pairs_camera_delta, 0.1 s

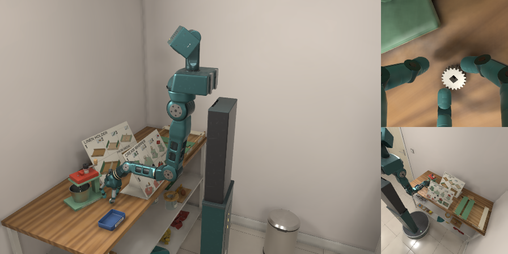R -460 404 1658, -26 89 38, 96 27 3, 44, tips 0 -30 152, 27 15 152, -26 15 152. Base. Camera 1861, 2 -93 -37

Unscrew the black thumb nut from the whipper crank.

position x=+0 y=-26 z=-9 grip=-6 thumb thumb_x=+0 thumb_y=+3 thumb_z=-1 index index_x=-3 index_y=-2 index_z=-1 middle middle_x=+3 middle_y=-2 middle_z=-1 | base forward=+0 left=+0 turn_left=+0.0
